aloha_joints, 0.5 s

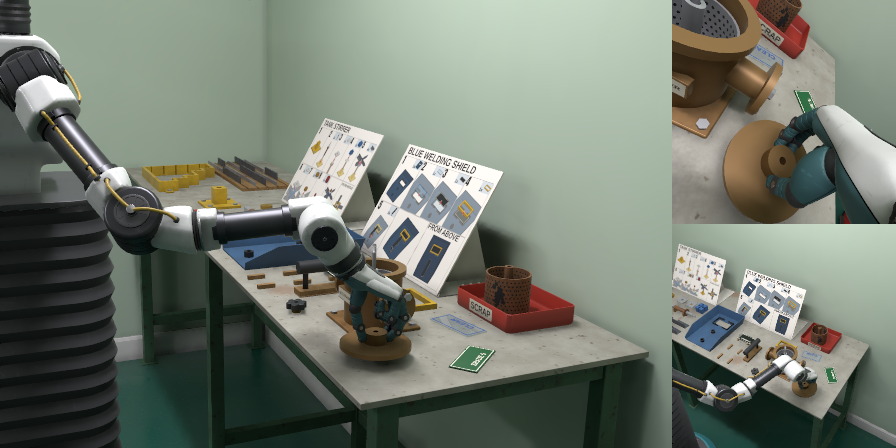R joints 29 40 64 43 -60 -13, 537 -555 47, 0 0 -100, 100 -9 0, 30, tips 15 23 124, 24 68 125, 6 68 125, -10 41 57, -22 41 52. Torso joints 365. Base. Camera -55 -1767 577, 38 89 -24, 92 -39 2
[0.498, 0.700, 1.122, 0.747, -1.046, -0.228, 0.31, 0.015, 0.023, 0.124, 0.024, 0.068, 0.125, 0.006, 0.068, 0.125, -0.010, 0.041, 0.057, -0.022, 0.041, 0.052, 0.365, 0.000, 0.000, 0.000]

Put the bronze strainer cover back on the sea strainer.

[0.511, 0.775, 1.276, 0.772, -1.191, -0.131, 0.16, 0.019, 0.061, 0.109, 0.021, 0.048, 0.119, 0.006, 0.050, 0.117, -0.011, 0.042, 0.056, -0.022, 0.041, 0.051, 0.365, 0.000, 0.000, 0.000]
